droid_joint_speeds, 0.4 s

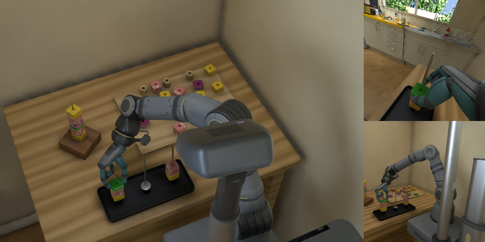R joints 6 25 33 103 35 68 -71, 329 258 102, -50 0 -87, 0 100 0, 20, tips 14 17 104, 12 61 105, 5 38 52. Torso joints 455. Base. Camera -440 434 1368, 56 -27 -79, -41 -91 2

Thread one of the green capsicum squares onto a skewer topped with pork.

[-0.01, 0.06, -0.03, -0.12, -0.03, 0.03, 0.06, 0.70, 0.000, -0.015, 0.001, -0.001, 0.016, 0.001, 0.000, 0.000, 0.000, 0.000, 0.000, 0.000, 0.000]
